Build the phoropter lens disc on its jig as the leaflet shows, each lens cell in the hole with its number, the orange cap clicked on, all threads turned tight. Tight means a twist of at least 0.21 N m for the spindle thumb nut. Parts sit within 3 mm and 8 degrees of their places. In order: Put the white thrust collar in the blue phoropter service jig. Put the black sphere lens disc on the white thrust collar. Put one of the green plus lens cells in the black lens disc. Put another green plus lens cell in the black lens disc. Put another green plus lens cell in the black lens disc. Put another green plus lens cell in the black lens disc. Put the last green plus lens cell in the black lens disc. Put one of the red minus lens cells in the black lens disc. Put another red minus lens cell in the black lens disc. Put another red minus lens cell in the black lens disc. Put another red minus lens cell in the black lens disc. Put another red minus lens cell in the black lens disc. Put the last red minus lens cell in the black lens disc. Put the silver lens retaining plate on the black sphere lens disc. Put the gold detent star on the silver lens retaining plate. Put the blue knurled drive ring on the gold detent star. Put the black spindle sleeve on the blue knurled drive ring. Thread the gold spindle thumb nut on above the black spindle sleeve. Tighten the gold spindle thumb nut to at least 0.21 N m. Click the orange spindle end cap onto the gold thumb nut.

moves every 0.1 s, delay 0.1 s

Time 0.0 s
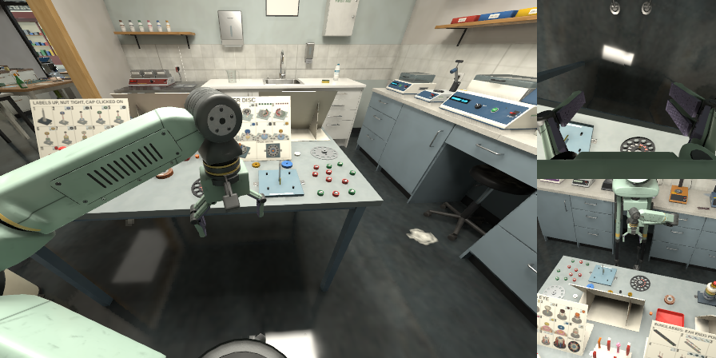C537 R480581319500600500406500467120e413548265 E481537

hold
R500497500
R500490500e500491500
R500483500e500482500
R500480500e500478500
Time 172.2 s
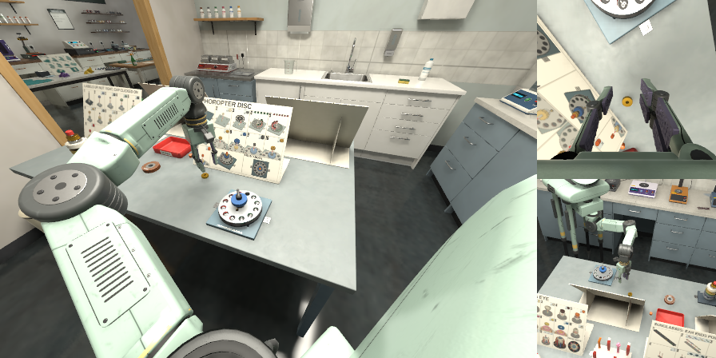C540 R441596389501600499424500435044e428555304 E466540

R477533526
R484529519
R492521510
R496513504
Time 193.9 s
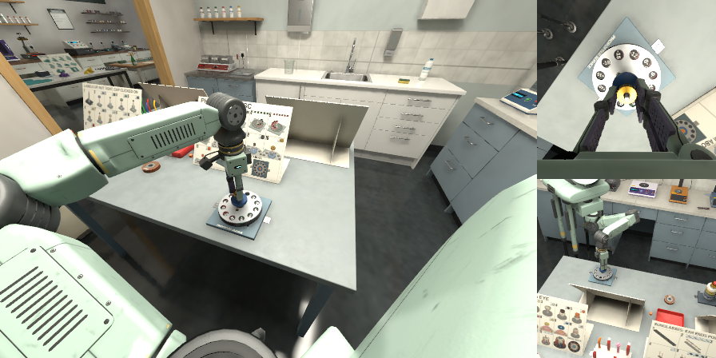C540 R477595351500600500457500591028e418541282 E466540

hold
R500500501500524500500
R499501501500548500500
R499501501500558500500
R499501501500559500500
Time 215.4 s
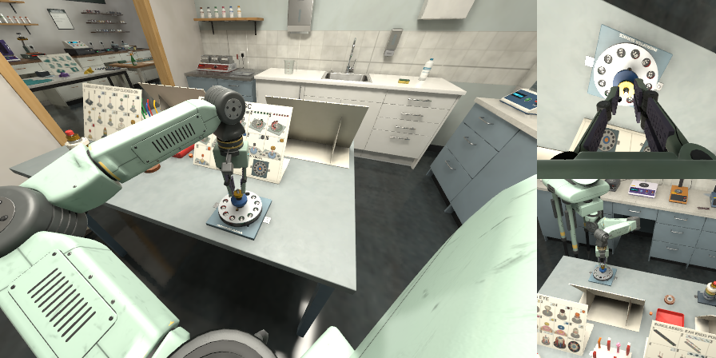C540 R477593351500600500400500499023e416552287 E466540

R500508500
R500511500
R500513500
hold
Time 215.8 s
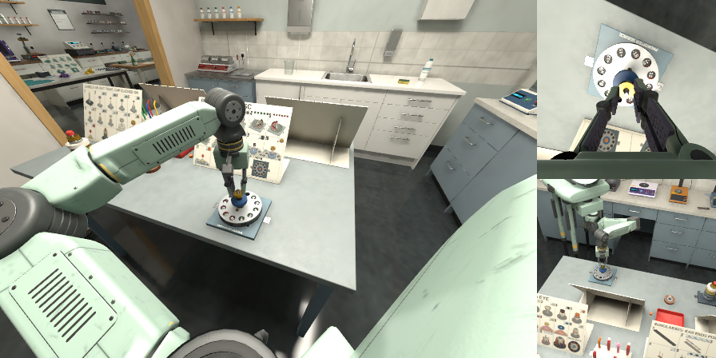C540 R477593351500600501400500499023e416552287 E466540

hold
R500515500499502500500
R500517500499504500500
R500518501499507500500
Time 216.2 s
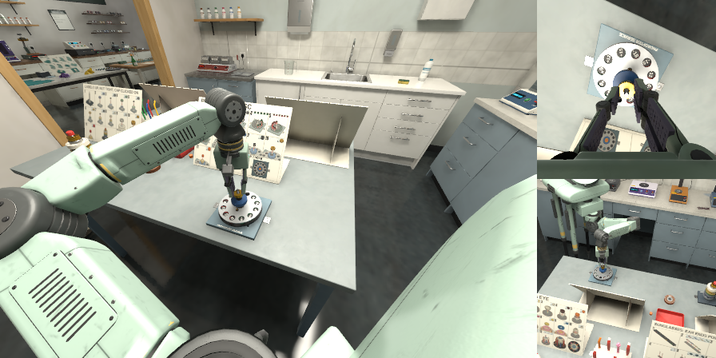C540 R477593351500600501400500501024e416553288 E466540

R500520501498509500500
R500520501498510499500
R499520501499510499500
R500520501499509499500
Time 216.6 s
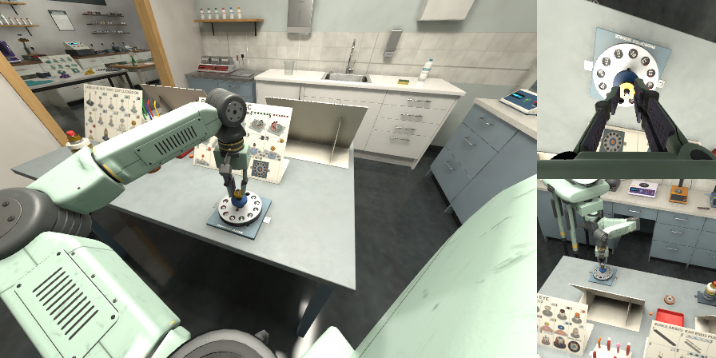C540 R477593351499600501401499512024e416554288 E466540

R500520502499507499500
R500520502499505499500
hold
R500520502498502499500
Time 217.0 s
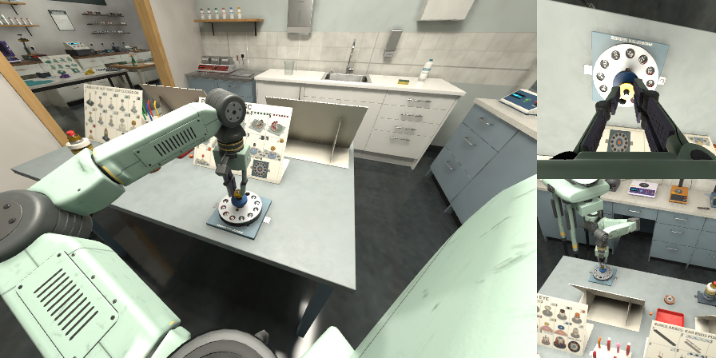C540 R477593351499600502402499520023e416554289 E466540

R500520502498502499500
hold
R500520502499503499500
hold
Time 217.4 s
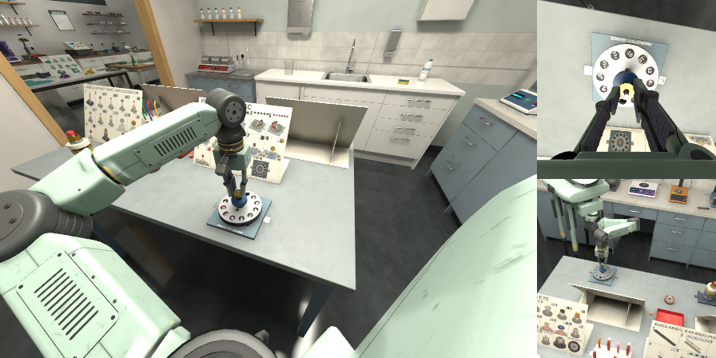C540 R476593351499600501402499521023e416554289 E466540

hold
R500520502498502499500
hold
hold
hold
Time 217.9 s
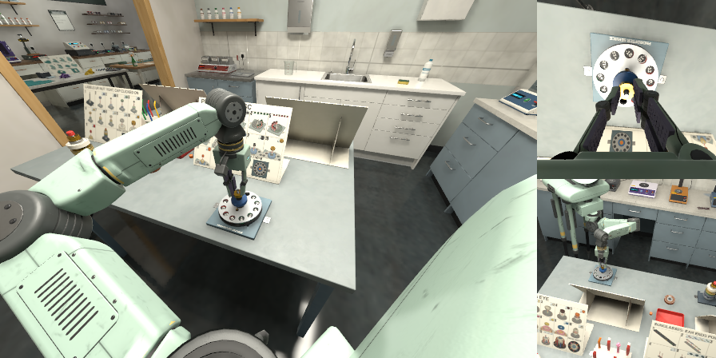C540 R476593351499600501403499522023e416555289 E466540

R501521502499503499500
hold
R501521502498503499500
hold
R500521502498502499500
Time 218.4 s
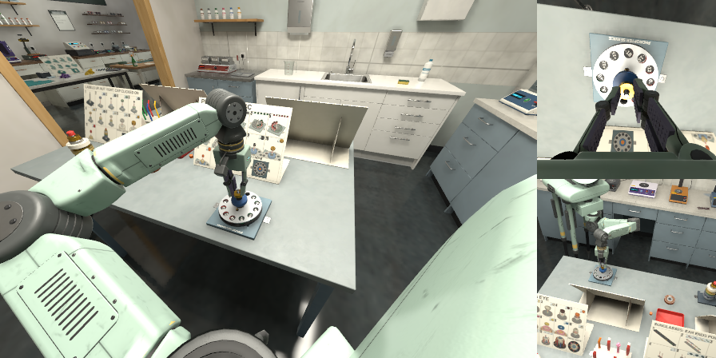C540 R477593351499600502403498525023e416555289 E466540

hold
R500521502498503499500
hold
hold
R501515502
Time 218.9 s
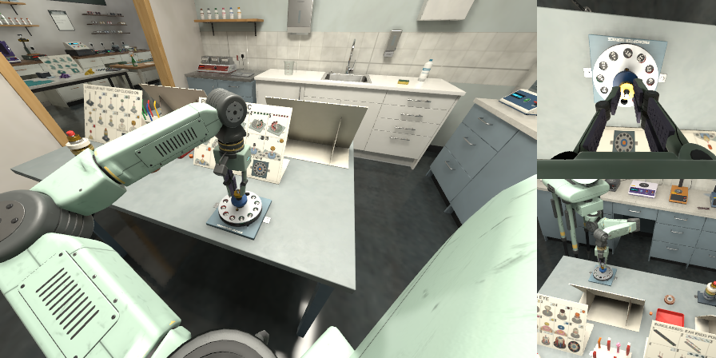C540 R477593351499600501404498526023e416555289 E466540

R501508502
R501500502
R501493501
R500492500500500499500
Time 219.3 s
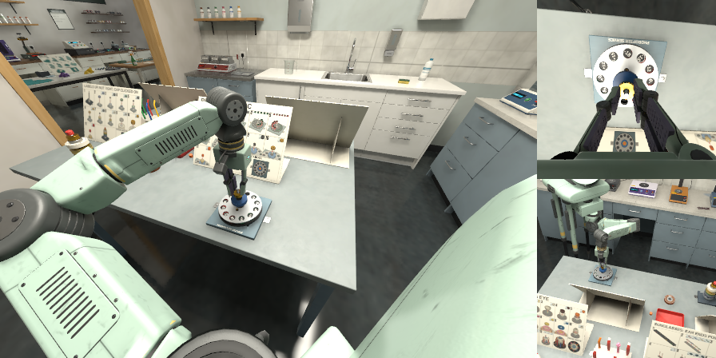C540 R477592351499600500404499527023e417554288 E466540

hold
hold
hold
hold
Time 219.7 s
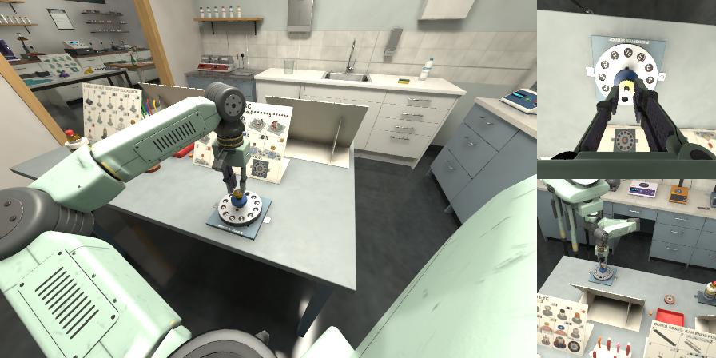C540 R477590351500600500404500527023e416553288 E466540

hold
hold
R500501500
hold
R500501500
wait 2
R500494500500499500509
R501486501500497500500
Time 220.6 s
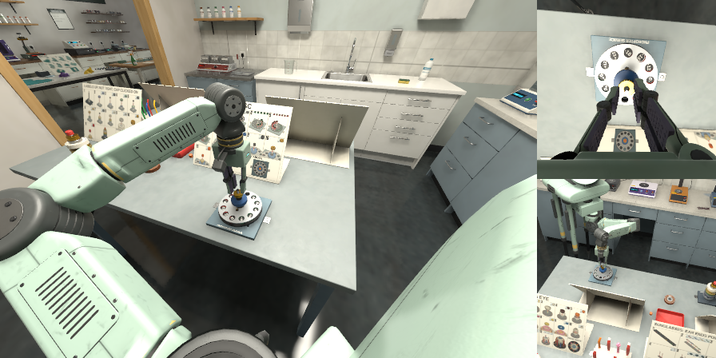C540 R477590351500600500404500527024e417553288 E466540

R503480504500488500500e507482500
R507480508500477500500
R511484512500469500500
R514491516500465500500
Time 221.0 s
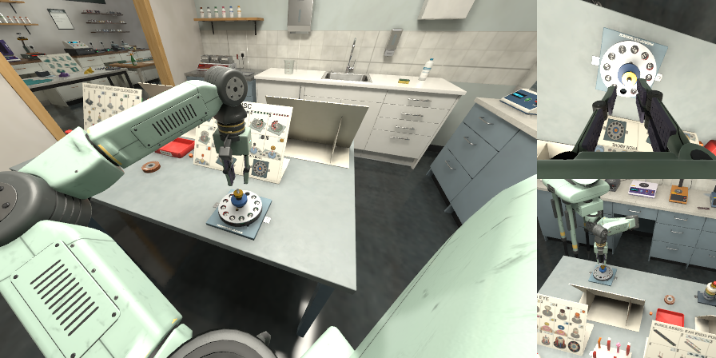C540 R480581354500600500400500496032e421544290 E466540

R515497517500464500500
R515502517501464500500
R514507517501464500500
R514510517501464500500e511503516
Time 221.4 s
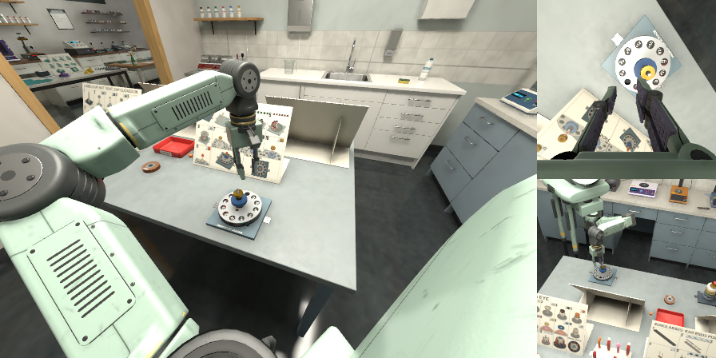C540 R486582361500600500416500445032e428539295 E466540

R514513516500467500500e510508517
R513514515500472500500
R509510512501480500500
R507506508501488500500
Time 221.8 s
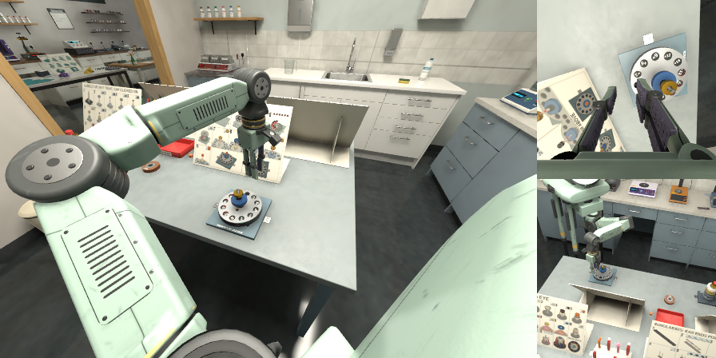C540 R491587368500600499446499416032e433540301 E466540

hold
R501501501501499500500
hold
hold
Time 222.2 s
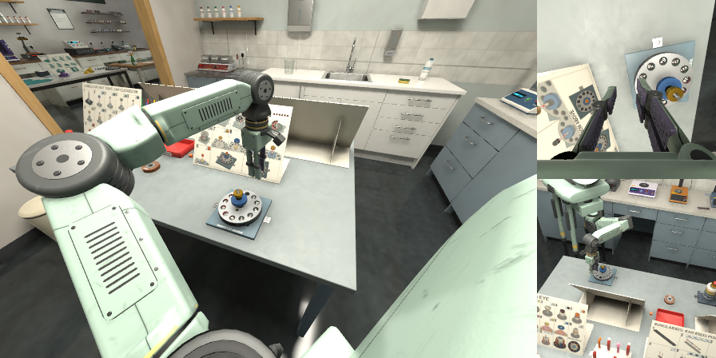C540 R492588369500600500450500414032e433540302 E466540

hold
B504502500
B511506500
B519511500
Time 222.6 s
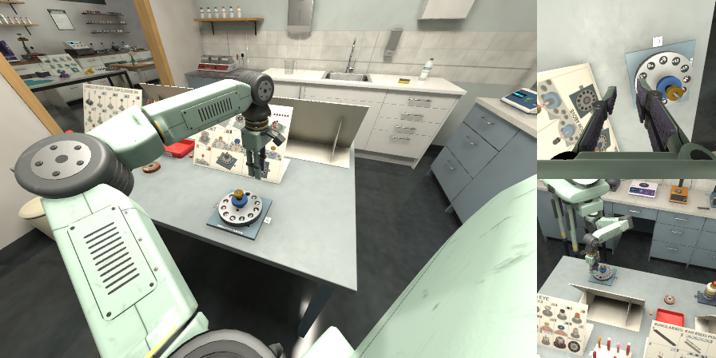C540 R492587369499600501450500414032e433540302 E466540

B527515500
B534519500
B541523500
B547526500
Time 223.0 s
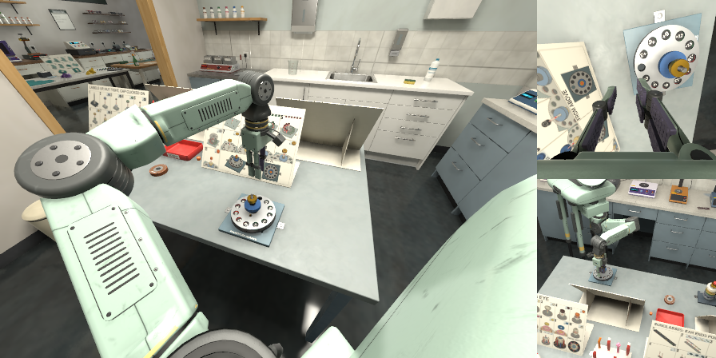C540 R492587369499600501450500414032e433540302 E466540

B552529501
B554531501
B558533500
B560533500
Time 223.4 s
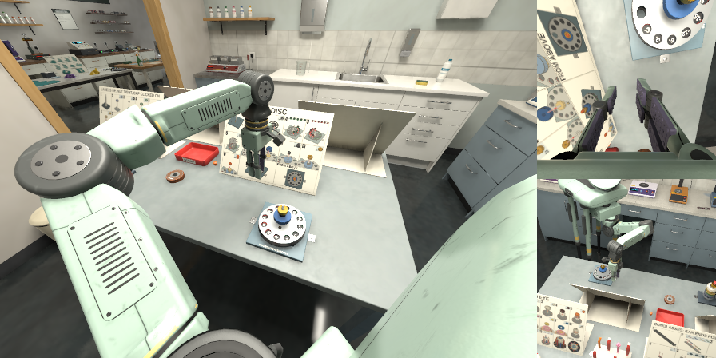C540 R492588369500600500450500414032e433540302 E466540

B562534500
B562534500
B559533500
R502499499500500500500 B558533501
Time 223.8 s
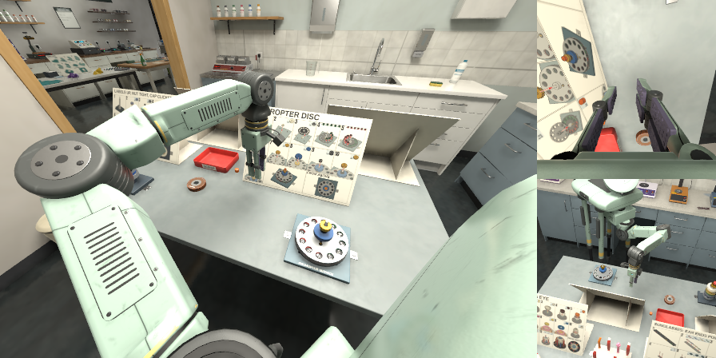C540 R492587369500600500450500414032e433540302 E466540

B554531501
R500500500 B550528500
B544524500
B539521500
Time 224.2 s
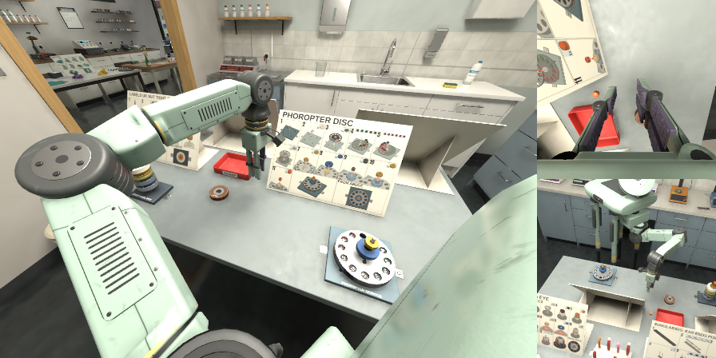C540 R492588369500600500450500414032e433540301 E466540

B532518500
B525515500
B518510500
B510505500
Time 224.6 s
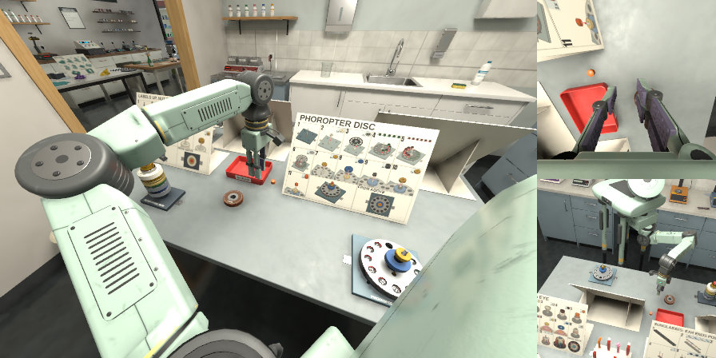C540 R492588369500600500450500414032e434540302 E466540

hold
hold
hold
hold
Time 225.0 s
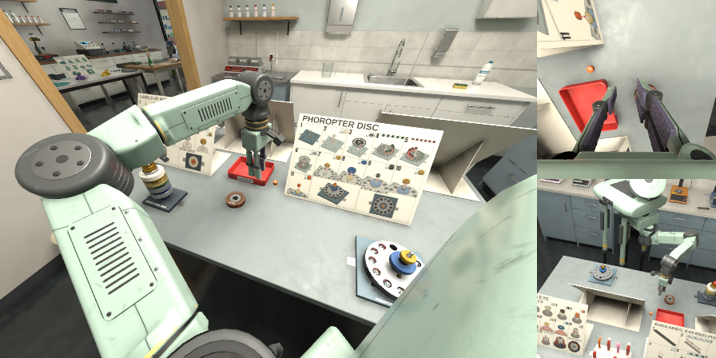C540 R492587369500600500450500414032e433540302 E466540

hold
R502501503500494500500e501507505
R504503506500487500500e503512510
R506506510500476500500e507507511
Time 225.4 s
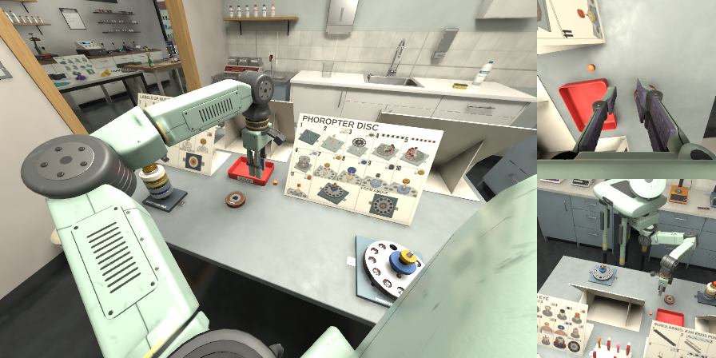C540 R493588370500600500458500409032e434542304 E466540

R508508513500467500500
R509507513500461500500
R509507512500459500500e510504511
R508506511500458500500e508507511
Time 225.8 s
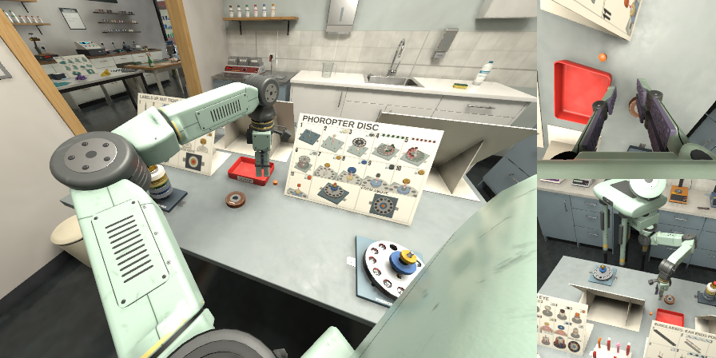C540 R497591375500600500512500401032e438543308 E466540

R508506511500458500500
R508506510501457500500
R509506509501457500500e508505508
R509506508500458500500e507509509
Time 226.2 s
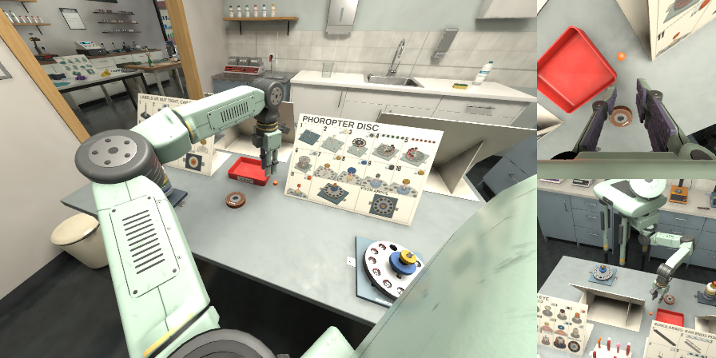C540 R500594380500600500568500427032e442544312 E466540

R508507508500457500500
R508506508501458500500
R508506508501458500500e508503507
R508507509500457500500e507509508
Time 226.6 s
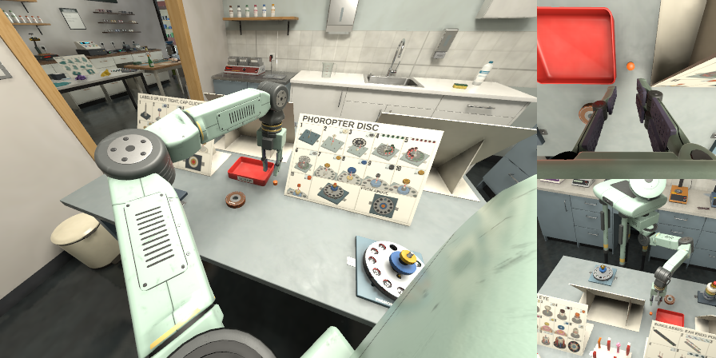C540 R504597383500600500598500482032e446545315 E466540

R507509509500458500500e508506507
R506510507500461500500
R505510506500463500500
R503511505500465500500
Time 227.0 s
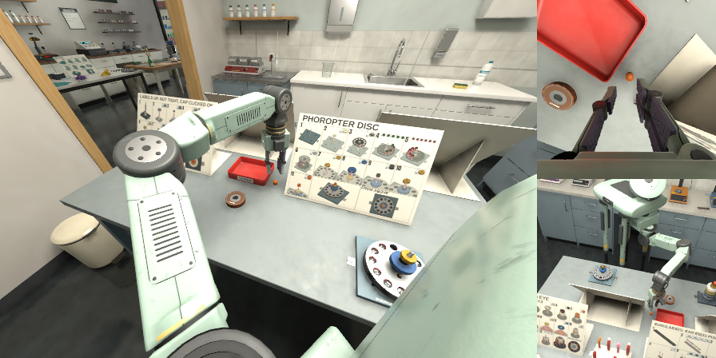C540 R506601387500600499591500541032e450546317 E466540

R503512505501467500500
R503514503501468500500e500507504
R502515502500472500500e498514505
R500517502500481500500e497514504
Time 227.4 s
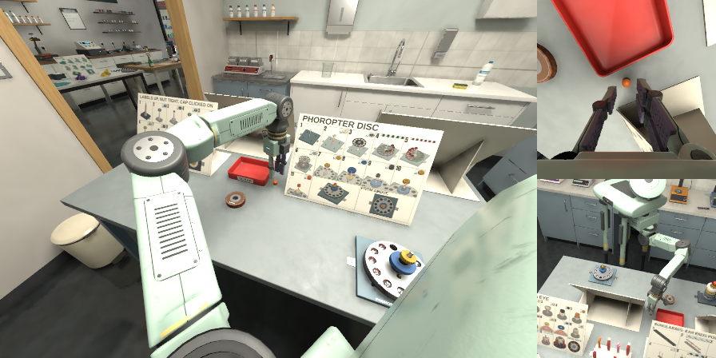C540 R508607388500600500563500578032e450549319 E466540

R500514501500491500500
R500508500
hold
hold
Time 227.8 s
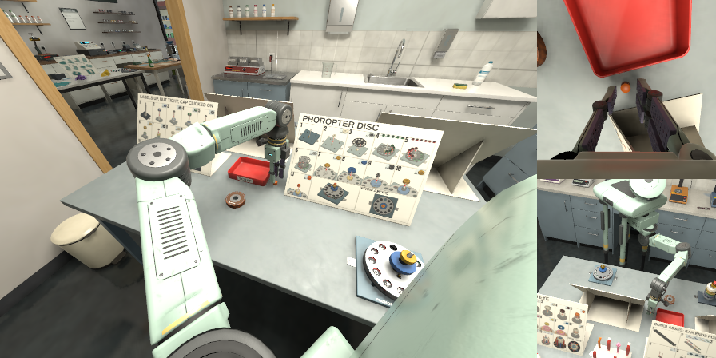C540 R508611388500600500557500582032e450551319 E466540

hold
hold
hold
R500499500
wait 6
R500506499
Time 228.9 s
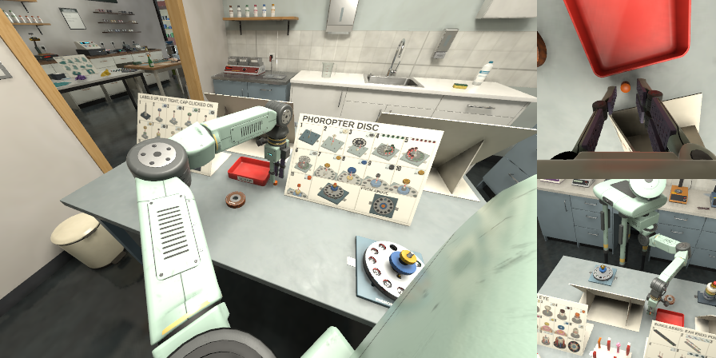C540 R508610388500600500557500582032e450551319 E466540

R499512498
R499514499
R500512500
R501507500
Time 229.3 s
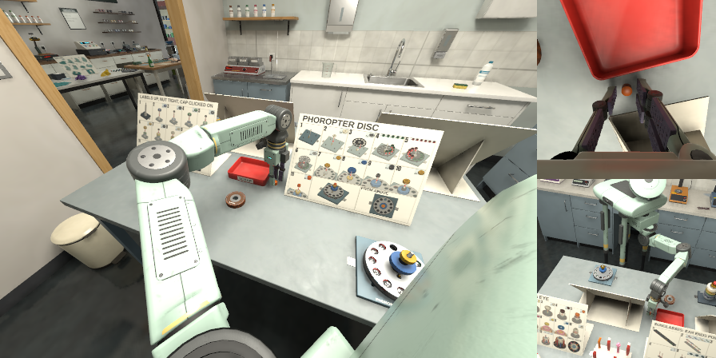C540 R507615388500600500557500582032e449553319 E466540

hold
R500500500
R500500500500501500468
hold
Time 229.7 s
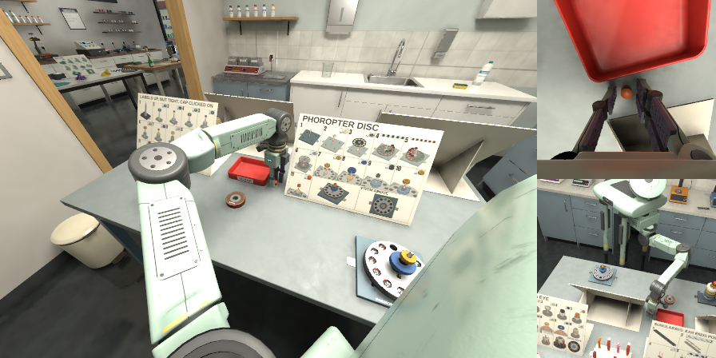C540 R507616388500600500557500582032e449554319 E466540

hold
hold
hold
hold
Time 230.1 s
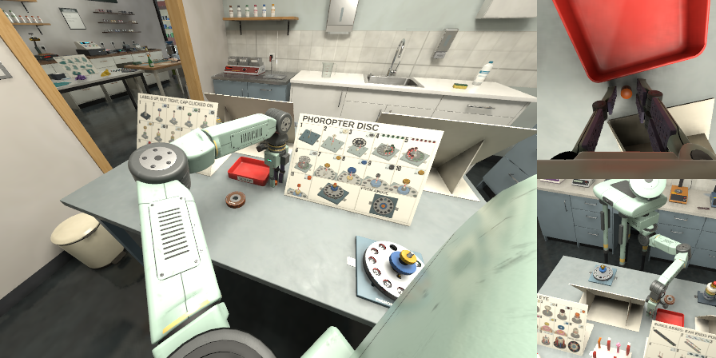C540 R507616388500600500558500582028e449554320 E466540

hold
hold
hold
hold
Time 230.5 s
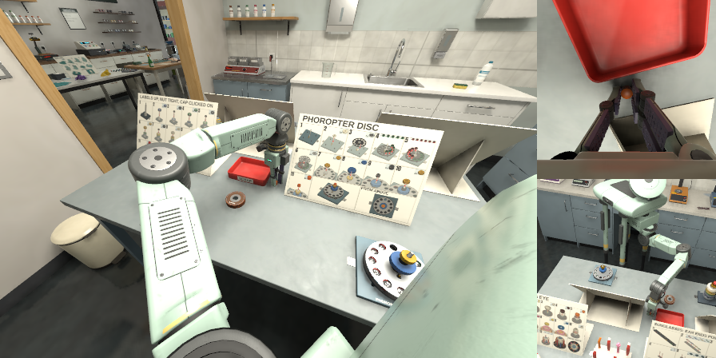C540 R507616388500600500558500582016e449554319 E466540

hold
hold
R500492499
R500483496
R500473488
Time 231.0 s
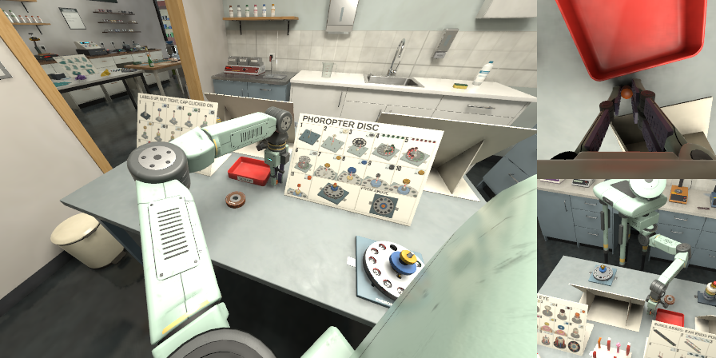C540 R508613387500600500558500582016e448552319 E466540

R501469479500501500500
R504468471500502500500e488487487
R506469465499502500500e486494488
R509470460499503500500e488491488
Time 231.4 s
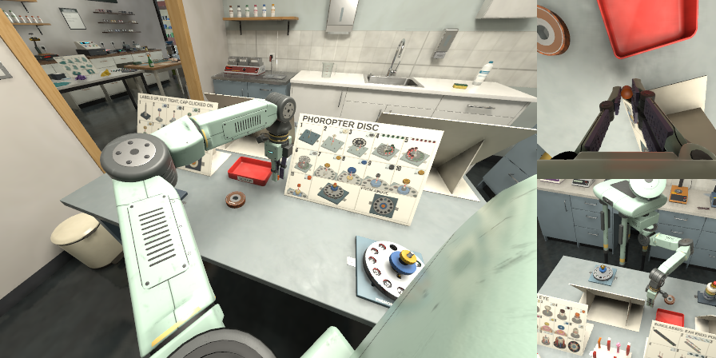C540 R509599376500600501559499581016e444546313 E466540

R512470456499503500500e491485486
R518471453499503500500e494491491
R522474453499504500500e498498497
R526479455499504500500e504495500
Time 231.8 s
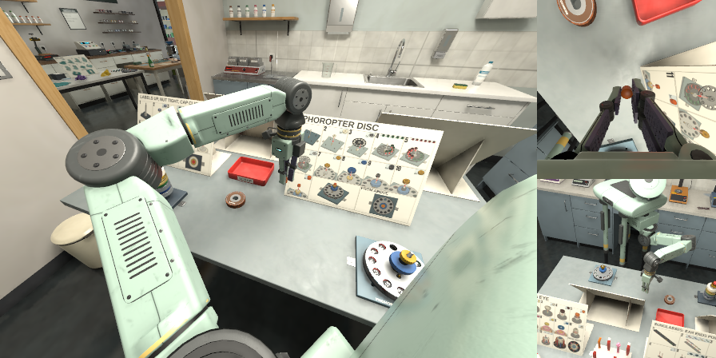C540 R516587356500600501563499577016e440542309 E466540

R530482455498504500500
R535485456498504500500e515488504
R537488458499504500500e520500514
R540492460499504500500e525501517
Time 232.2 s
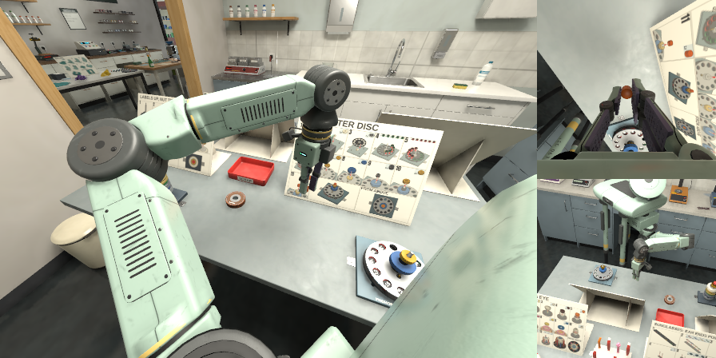C540 R530580337499600501568500574016e446538311 E466540

R543494460499504499500e530494514
R543495461499504500500e534497516
R544497462500504500500e539502519
R546500464500503499500e543498515
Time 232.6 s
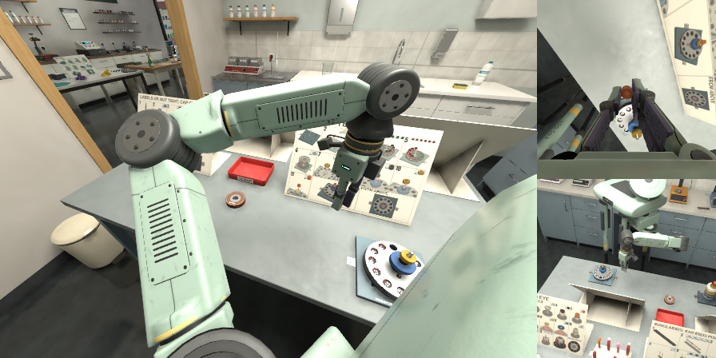C540 R549578320499600500572500569016e461537318 E466540

R546502466499503499500e544494510
R545503466499503499500e549504514
R546505466500503499500e552505512
R544508468500503499500e548500505
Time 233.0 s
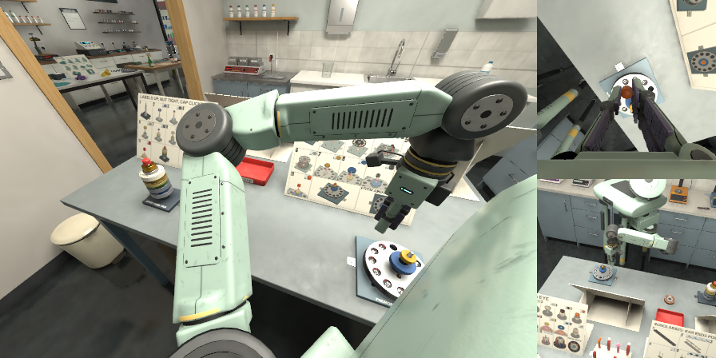C540 R569579305500600500575500566016e482537323 E466540

R539510472e542496499
R528509480500501499500e530498498
R517507489
R508504495
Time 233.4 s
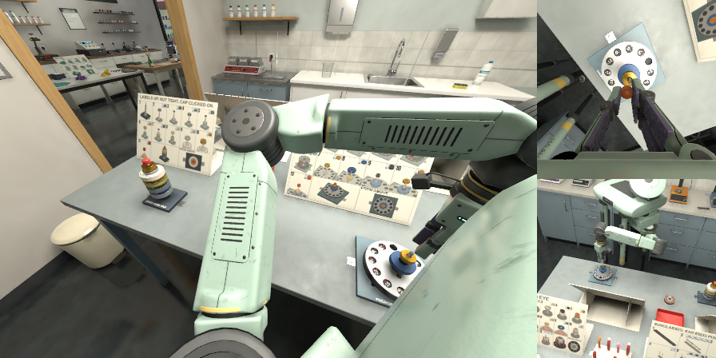C540 R581583296500600500576500565016e496536323 E466540

hold
hold
hold
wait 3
R496502506
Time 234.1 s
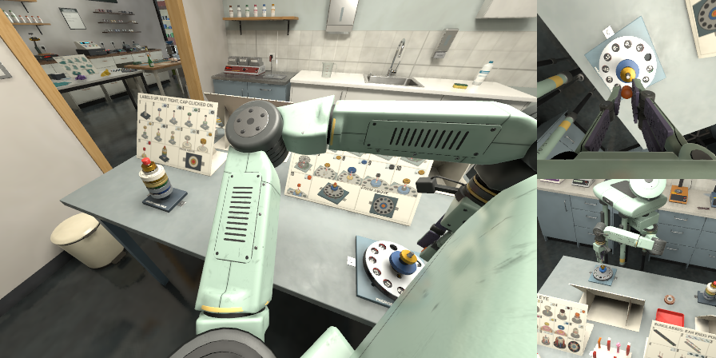C540 R582583296500600500576500565016e497536323 E466540

R493505512
R494511510
R497515505
R499514501500500501500
